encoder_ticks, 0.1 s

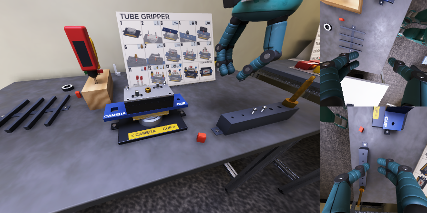R joints 81 58 -63 108 89 -94 44, 432 -166 149, 0 -1 -100, 91 41 0, 17, tips 0 -18 146, 12 16 147, -12 17 146. L joints 125 99 -101 124 -66 89 -106, 332 328 277, 0 -1 -100, -88 -47 0, 66, tips 0 42 142, 12 -41 143, -12 -41 142. Torso joints 484. Base. Head 0 38. Camera 195 0 233, 79 0 -61, 0 -100 0
2972,2704,1327,3281,3064,982,2543,17,0,-18,146,12,16,147,-12,17,146,3466,3178,896,3457,1300,3056,839,66,0,42,142,12,-41,143,-12,-41,142,484,0,0,2048,2047,2478

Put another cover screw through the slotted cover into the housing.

2920,2805,1342,3330,3069,1015,2446,16,0,-17,146,12,15,146,-12,17,146,3467,3178,896,3457,1300,3057,839,65,0,41,141,12,-40,143,-12,-41,143,484,0,0,2048,2047,2478
